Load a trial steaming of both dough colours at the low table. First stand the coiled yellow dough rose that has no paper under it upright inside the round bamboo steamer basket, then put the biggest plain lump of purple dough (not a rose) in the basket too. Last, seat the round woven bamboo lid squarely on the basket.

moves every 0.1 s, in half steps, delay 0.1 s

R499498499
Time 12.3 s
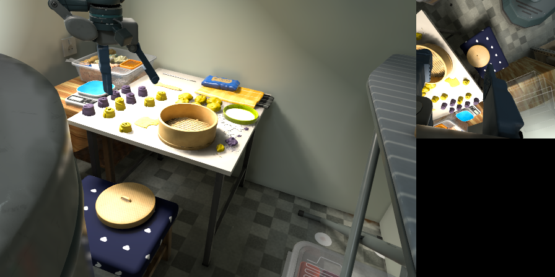C532 R451578408500600499408500460090e447429362

R497494508501504501500
R491492525504510501493
R486486552506518503500
R477482577508526503494
R474476597510532504500
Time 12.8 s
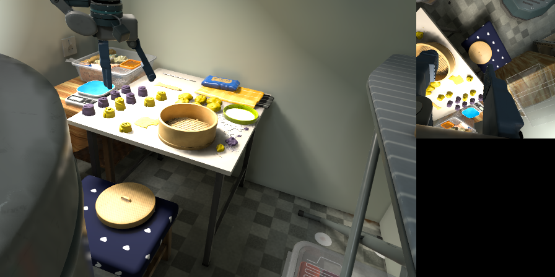C532 R450576416499600502405499469079e447430363

R470476604510536504495
R470474607511536506500
R470472607513536504494
R471468606514536506500
R471466603514536506495
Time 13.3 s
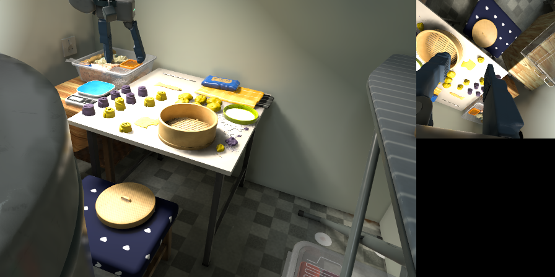C532 R442571444497599511400497500066e443438367

R473462598513536504500
R474460594513534504500
R479466576510528504500
R486474552508520503500
R492484530504510501500
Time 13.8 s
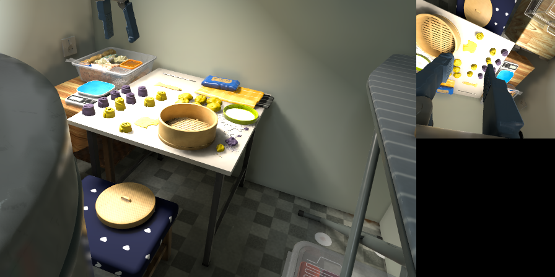C532 R436562469498598521405492530061e439451372

R497490511503504500497
hold
hold
hold
hold
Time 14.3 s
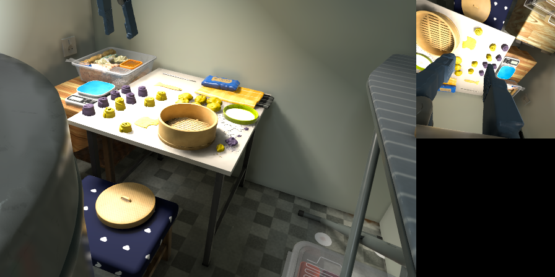C532 R436561471499598522405492531058e438452372

hold
hold
R499494496
R499494493
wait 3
R500498497
R500506497e500520503
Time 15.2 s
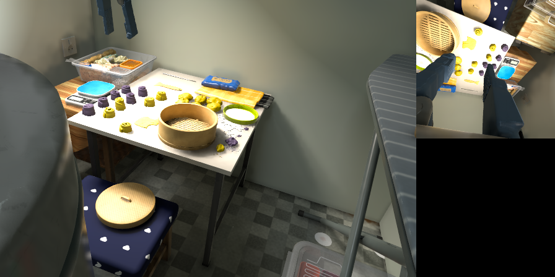C532 R436561470499598522405492531058e438451372

R500516497e500530503
R499528496e500542503
R499536499e500550503
R497546497e499556504
R499544499e499554504
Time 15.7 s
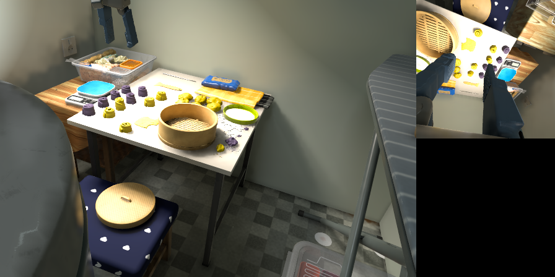C532 R436570470499598522405492531058e438460372

R499538496e500548503
R500534497e501546501
R500532497e500546503
R500530497e500544503
R500530497e500544503
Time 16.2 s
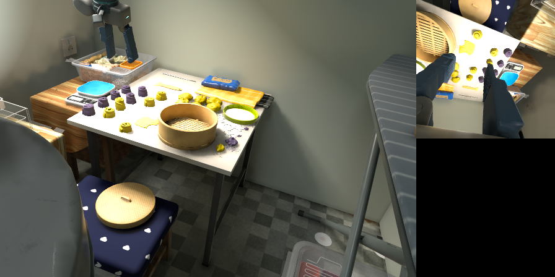C532 R436579470499598522405492531058e438468372

R499530496e500544500
R499538496e500552503
R499540499e500554500
R499542499e500554503
R500534497e500546503
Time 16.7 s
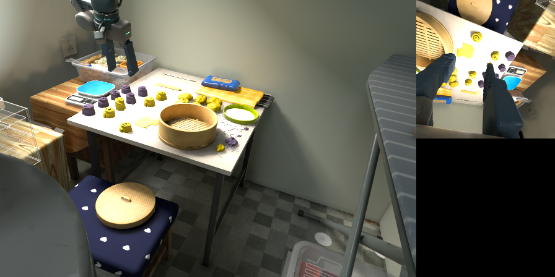C532 R436589470499598522405492531058e438478372

R500532497e500544503
R500528497e501542501
R499534496e500546503
R500534497e499546501
R499534499e501548501
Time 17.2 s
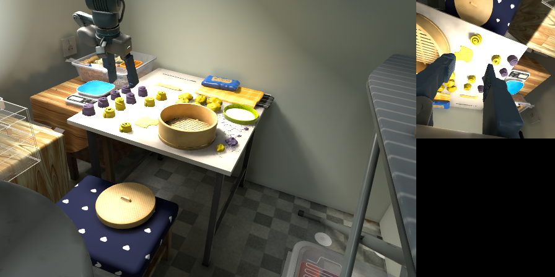C532 R436599470499598522405492531058e438487372

R499534499e500548503
R499532496e499546501
R500536497e500550503
R500538497e500550503
R499538499e500548503
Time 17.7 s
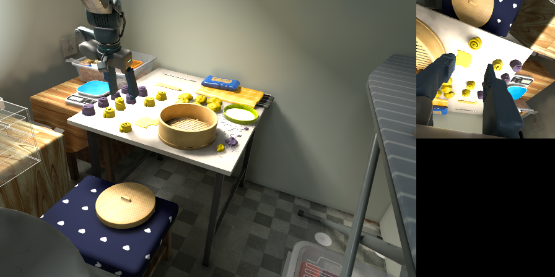C532 R436609470499598522405492531058e438498372

R499530499e500542503
R500522497e500538500
R500512497e501530499
hold
hold
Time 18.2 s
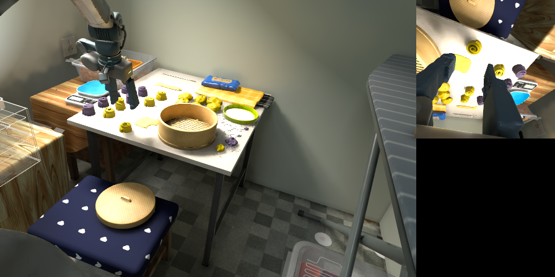C532 R436616470499598522405492531058e438506372

hold
hold
hold
R502512493
R504530487
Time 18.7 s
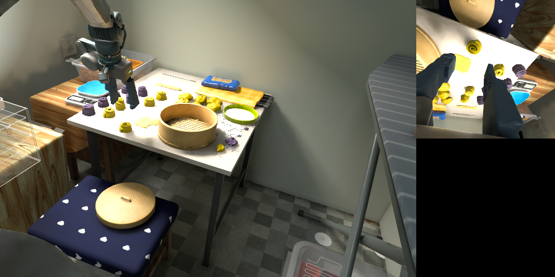C532 R436616470499597522405492531058e438506372

R507554485501500501500
R506570486
R502572490
R499560496
R499540499
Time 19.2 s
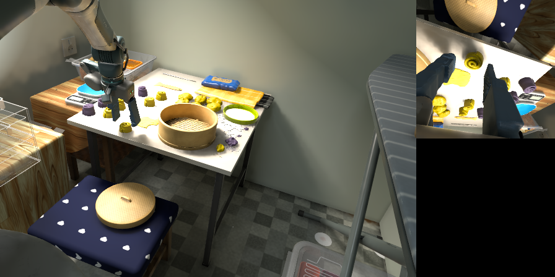C532 R437632467498597522405491531058e439513374

R503528497500500500476
R509512495
R513502493
hold
R503496497
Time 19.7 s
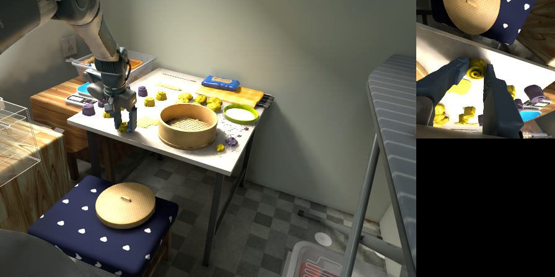C532 R439637467498597522405491531034e440518374

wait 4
R500480497
R500460497
R500432497
R501414496500498500500
R514402497
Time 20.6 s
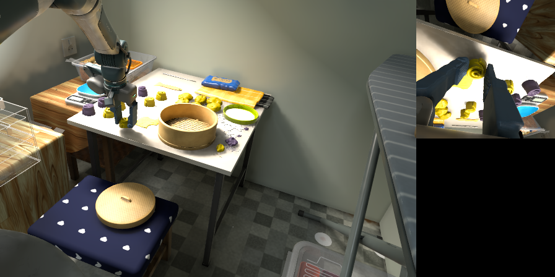C532 R439630467498597523405491531034e440512373

R534406495
R564436491499498499500
R589468489
R604496486500498500500
R605502488
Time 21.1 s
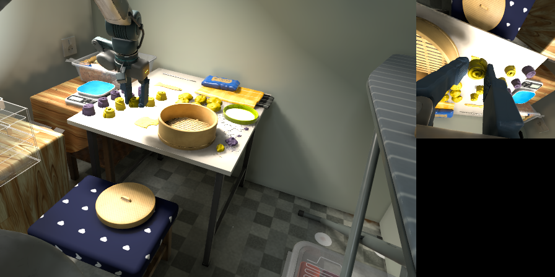C532 R451612465498597522405491530034e447499369

R604506486
R604508486
R599508488499498499500
R589506489
R567504491
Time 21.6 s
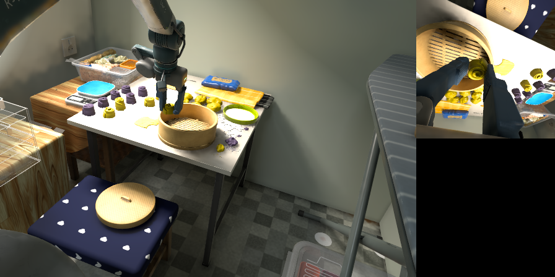C532 R478614462497597522405491528034e462502368

R545500492501500499500
R521498496
hold
hold
hold
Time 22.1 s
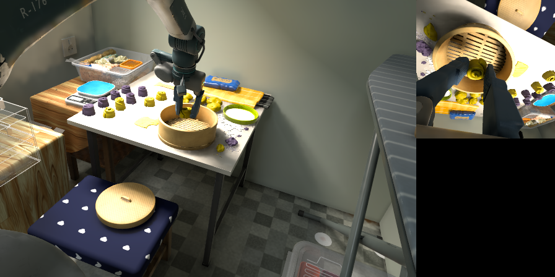C532 R489616461497597522404491528034e467504367

R500510497
R500524500
R500546500
R499556501
R500556500
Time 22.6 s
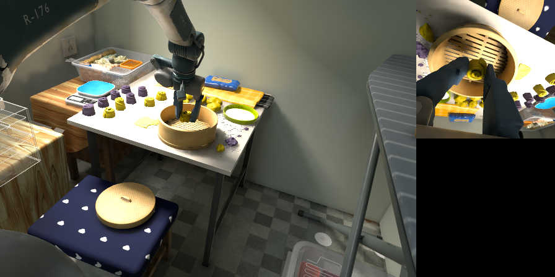C532 R489621462497597522404491528034e468508368

R500544500
R501530499
R497522497501500499518
R494510500
R489502500
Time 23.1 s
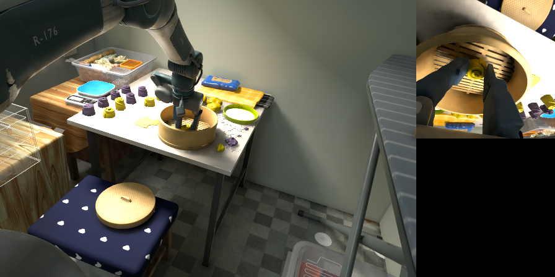C532 R489633462498597522404491528034e468517370

hold
hold
hold
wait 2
R499480499
R499462499503500500500
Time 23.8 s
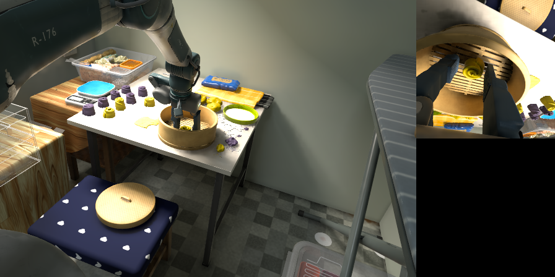C532 R488633462498597523404492528052e467517371

R500436500506500500500
R506420497507502499500
R524412496509502497500
R545420495509500497503
R572450494510500499500
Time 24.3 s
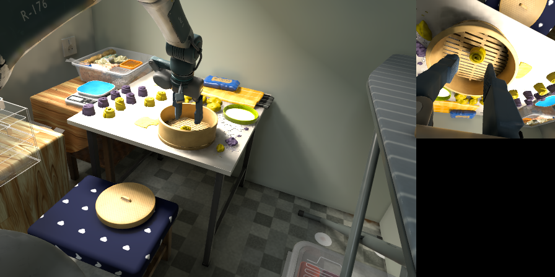C532 R490618462499596528405491528052e468503367

R591482490510500499505
R601502489509500497500
R601504492509502497500
R592506492507502499500
R584504492507502499500
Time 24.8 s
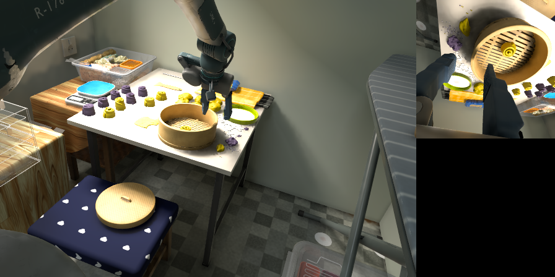C532 R512613461501594535404490528057e479503363

R562502493
R541500494504500499503
R517498498
R506498497
hold
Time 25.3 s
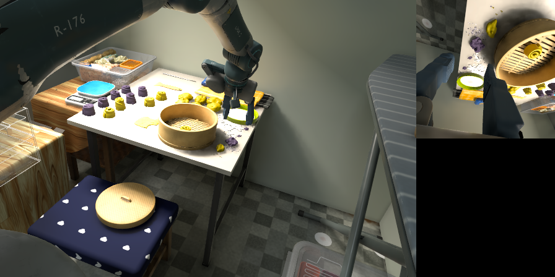C532 R527614459501592539405489528060e487508361

R500498497
hold
hold
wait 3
R499494499
hold
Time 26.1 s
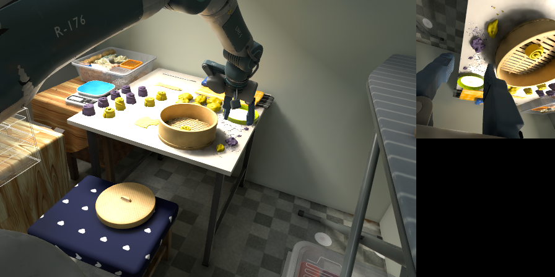C532 R527614459501592539405490528060e487508361

hold
hold
R497514500500498500500
R494534503500496500500
R493562504500494500500
R496574504501494499500
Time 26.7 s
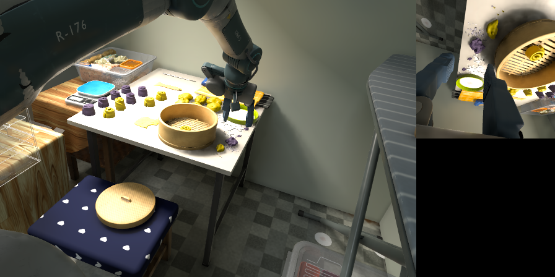C532 R527618460501592538404490526060e487511361

R497576500
R499564499
R499544499
R500530497500500500469
R507512496
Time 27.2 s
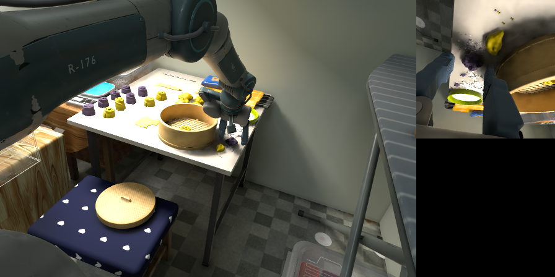C532 R526636461500592539403490524060e488526364

R516502493
hold
R504496496
hold
hold
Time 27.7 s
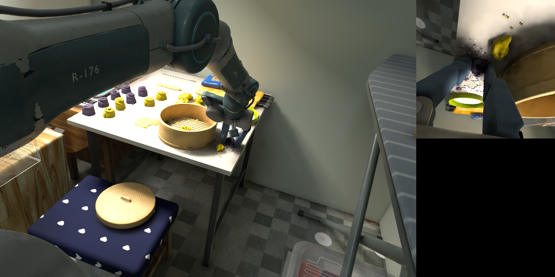C532 R528638460500592538403490524029e489529363

hold
hold
hold
R499480499
R499460499
R499432499
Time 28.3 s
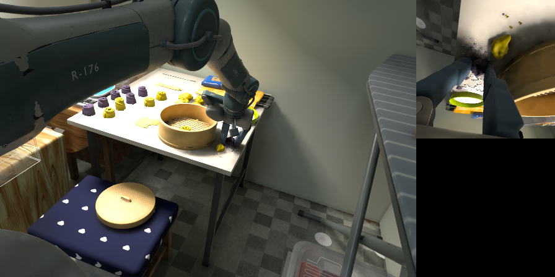C532 R528636460500592539403490524029e489528363

R497416497500502500500
R486402503
R470406509500502500500
R443434524500504500500
R420470535
